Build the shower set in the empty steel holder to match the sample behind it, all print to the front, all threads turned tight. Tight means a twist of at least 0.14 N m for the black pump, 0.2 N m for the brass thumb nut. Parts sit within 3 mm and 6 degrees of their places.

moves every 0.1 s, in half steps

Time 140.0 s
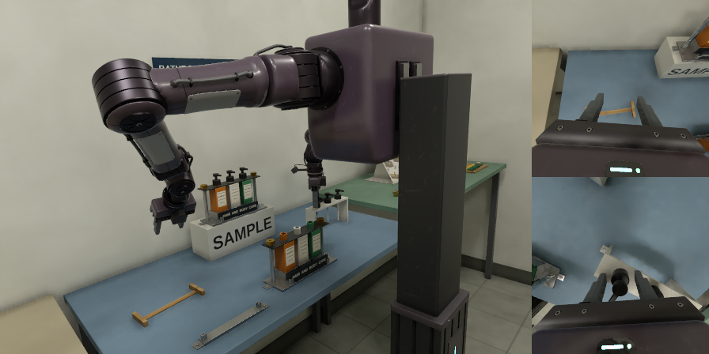C512 R547610606500600499523501597050e605512569 L423583490464577553582500557060e448490386

hold
R502498499
R502498499500500500476
hold
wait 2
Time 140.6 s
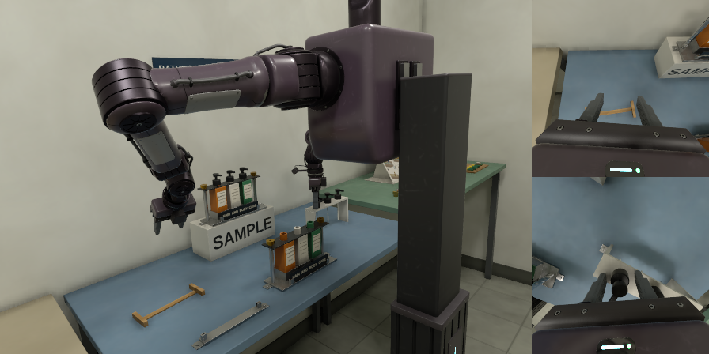C512 R548611606500600499523501597050e605512569 L423583490464577553582500557060e448490386

hold
hold
hold
hold
R502498499501500502493
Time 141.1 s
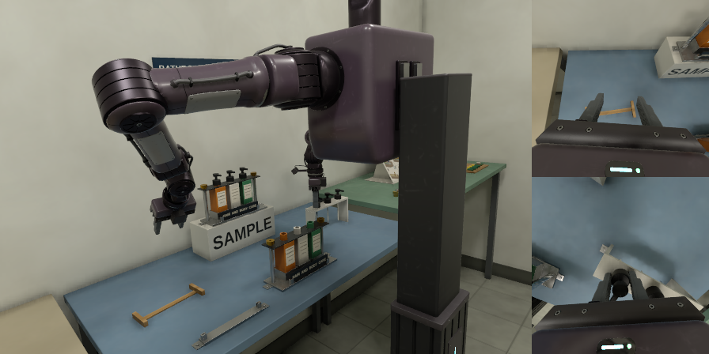C512 R548611606500600499523501597031e605512569 L423583490464577553582500557060e448490386

R502498499501500502504
R502498499500500500500
hold
hold
